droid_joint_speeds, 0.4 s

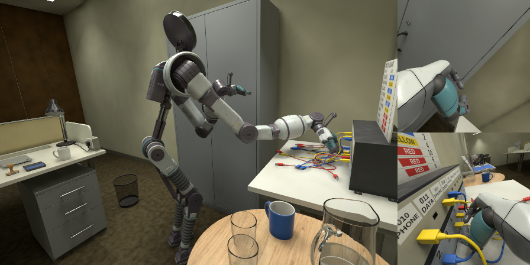R joints 58 11 13 60 -58 -103 144, 736 -640 840, 23 -66 -71, -93 -36 4, 0, tips 23 44 133, 27 73 135, 9 54 92. L joints 51 -3 -65 132 -54 -115 120, 533 -139 1159, 85 -40 -33, -42 -91 0, 7, tips 24 -39 133, 27 -78 135, 9 -54 93. Torso joints 493. Base. Camera -336 -1244 1251, 38 89 -24, 91 -40 -7

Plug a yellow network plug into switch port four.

[0.05, 0.02, 0.01, -0.09, 0.01, 0.04, 0.03, 1.00, 0.003, 0.022, -0.013, 0.005, -0.021, -0.014, 0.000, 0.000, -0.013, 0.00, 0.00, 0.00, -0.01, 0.00, 0.00, 0.00, 0.94, 0.000, 0.000, 0.000, 0.000, 0.000, 0.000, 0.000, 0.000, 0.000, 0.000, 0.000, 0.000, 0.000]
